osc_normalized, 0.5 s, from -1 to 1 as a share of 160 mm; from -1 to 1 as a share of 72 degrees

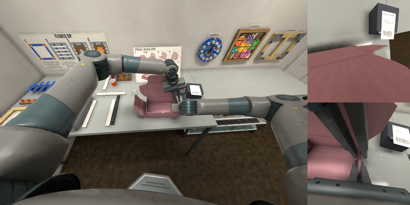R 620 -106 824, 61 8 -79, 13 -99 1, 9. L 632 -100 890, 4 -31 -95, 12 -94 31, 16. Base. Camera 135 8 1409, 66 7 -75, 11 -99 0

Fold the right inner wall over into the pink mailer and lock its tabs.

[-0.026, -0.001, -0.051, 0.000, 0.000, 0.000, 0.89, -0.002, 0.021, -0.143, 0.002, 0.004, 0.000, 0.98, 0.000, 0.000, 0.000]
